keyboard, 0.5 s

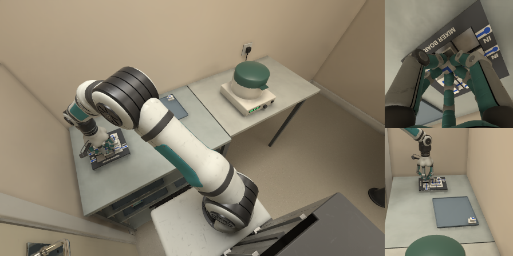R -423 721 412, -1 100 0, -50 0 86, 19, tips 0 -19 146, 15 -5 146, 10 14 146, -10 14 146, -17 -6 146. Base. Camera 790, 0 80 60, 100 0 0

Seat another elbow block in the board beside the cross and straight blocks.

> d1 f15 w1 k1 e1 l1 x15
